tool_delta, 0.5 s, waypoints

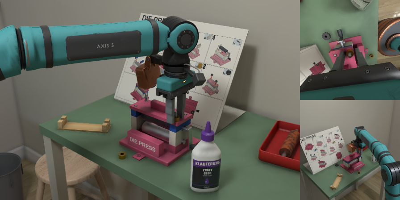R 67 450 900, 0 100 0, -65 0 -76, 34. Camera 578, 0 41 91, 100 1 0

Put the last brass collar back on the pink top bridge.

R473525463
